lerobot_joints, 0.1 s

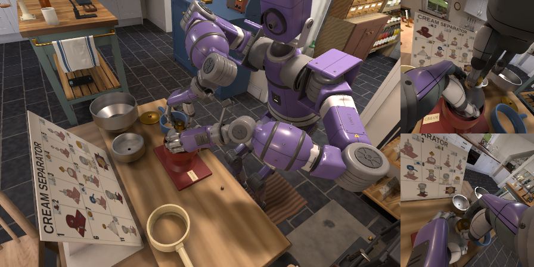R joints 151 1 -106 82 90 -102 124, 542 26 213, 0 0 -100, 63 -77 0, 27, tips 15 25 124, 24 69 125, 7 66 125, -10 40 66. L joints 110 56 -81 119 58 -35 93, 542 31 161, 0 -79 -62, -100 0 -1, 83, tips 16 3 125, 22 -94 126, 4 -96 125, -12 -92 122. Torso joints 336. Base. Camera 788 495 667, -41 -60 -69, -84 54 4
{"right_j1.pos": 150.8, "right_j2.pos": 1.2, "right_j3.pos": -106.1, "right_j4.pos": 81.9, "right_j5.pos": 90.0, "right_j6.pos": -101.8, "right_j7.pos": 124.1, "right_grip.pos": 28, "right_thumb_x.pos": 14.8, "right_thumb_y.pos": 25.2, "right_thumb_z.pos": 124.2, "right_index_x.pos": 23.9, "right_index_y.pos": 68.5, "right_index_z.pos": 125.0, "right_middle_x.pos": 6.6, "right_middle_y.pos": 65.8, "right_middle_z.pos": 125.4, "right_ring_x.pos": -10.1, "right_ring_y.pos": 40.2, "right_ring_z.pos": 65.7, "left_j1.pos": 109.7, "left_j2.pos": 55.8, "left_j3.pos": -80.5, "left_j4.pos": 118.7, "left_j5.pos": 58.5, "left_j6.pos": -35.1, "left_j7.pos": 92.9, "left_grip.pos": 86, "left_thumb_x.pos": 15.5, "left_thumb_y.pos": 2.6, "left_thumb_z.pos": 124.8, "left_index_x.pos": 21.5, "left_index_y.pos": -94.2, "left_index_z.pos": 125.8, "left_middle_x.pos": 4.0, "left_middle_y.pos": -96.1, "left_middle_z.pos": 125.3, "left_ring_x.pos": -12.5, "left_ring_y.pos": -92.3, "left_ring_z.pos": 121.5, "t1.pos": 336.3, "forward.pos": 0.0, "left.pos": 0.0, "turn_left.pos": 0.0}

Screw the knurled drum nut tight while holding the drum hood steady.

{"right_j1.pos": 150.8, "right_j2.pos": 1.2, "right_j3.pos": -106.1, "right_j4.pos": 81.8, "right_j5.pos": 90.0, "right_j6.pos": -101.8, "right_j7.pos": 124.1, "right_grip.pos": 9, "right_thumb_x.pos": 15.9, "right_thumb_y.pos": 39.2, "right_thumb_z.pos": 121.2, "right_index_x.pos": 23.1, "right_index_y.pos": 61.0, "right_index_z.pos": 124.2, "right_middle_x.pos": 5.6, "right_middle_y.pos": 60.8, "right_middle_z.pos": 123.4, "right_ring_x.pos": -10.1, "right_ring_y.pos": 40.2, "right_ring_z.pos": 62.7, "left_j1.pos": 109.8, "left_j2.pos": 55.7, "left_j3.pos": -80.6, "left_j4.pos": 118.6, "left_j5.pos": 58.7, "left_j6.pos": -35.1, "left_j7.pos": 92.9, "left_grip.pos": 71, "left_thumb_x.pos": 14.5, "left_thumb_y.pos": -15.5, "left_thumb_z.pos": 126.0, "left_index_x.pos": 19.8, "left_index_y.pos": -85.9, "left_index_z.pos": 126.2, "left_middle_x.pos": 5.1, "left_middle_y.pos": -89.8, "left_middle_z.pos": 125.1, "left_ring_x.pos": -11.6, "left_ring_y.pos": -87.3, "left_ring_z.pos": 121.3, "t1.pos": 336.2, "forward.pos": 0.0, "left.pos": 0.0, "turn_left.pos": 0.0}
